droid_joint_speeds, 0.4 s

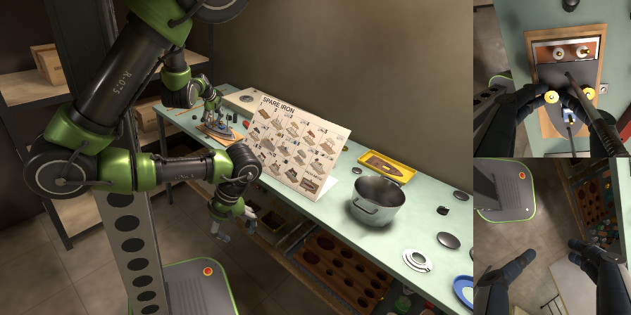R joints -3 -48 130 0 -104 1, 161 -217 152, 31 1 -95, 95 4 31, 49, tips 0 -34 146, 12 32 147, -12 32 147. L joints 66 -4 84 35 -59 116, 286 552 54, -1 -1 -100, 97 26 -2, 17, tips 0 19 145, 12 -14 146, -12 -17 146. Torso joints 827. Base. Camera -28 -694 775, 28 76 -59, 95 -31 4

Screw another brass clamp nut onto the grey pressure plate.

[0.00, 0.00, 0.00, 0.00, 0.00, 0.00, 0.61, 0.000, 0.000, 0.000, 0.000, 0.000, 0.000, 0.000, 0.000, 0.000, -0.22, -0.09, 0.09, -1.00, 0.48, 1.73, 0.86, 0.000, 0.007, 0.003, 0.000, 0.000, 0.000, 0.000, 0.009, 0.003, 0.000, 0.000, 0.000, 0.000]
